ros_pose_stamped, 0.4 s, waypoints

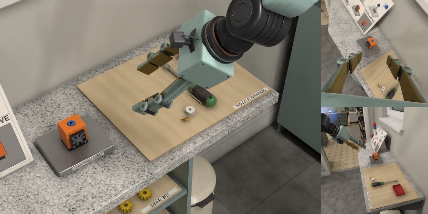R 607 -633 257, 29 -61 -74, -66 -69 31, 91. Base. Camera 1123 78 1053, -44 -56 -70, -78 62 -1
pose: {position: {x: 0.6066, y: -0.6330, z: 0.2570}, orientation: {x: 0.883, y: -0.299, z: 0.253, w: 0.259}}
gripper: {position: 0.0910}
base: {forward: 0.0000, left: 0.0000, turn_left: 0.000}

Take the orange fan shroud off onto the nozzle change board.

pose: {position: {x: 0.6716, y: -0.6857, z: 0.1965}, orientation: {x: 0.788, y: -0.492, z: 0.261, w: 0.264}}
gripper: {position: 0.0850}
base: {forward: 0.0002, left: -0.0002, turn_left: 0.000}
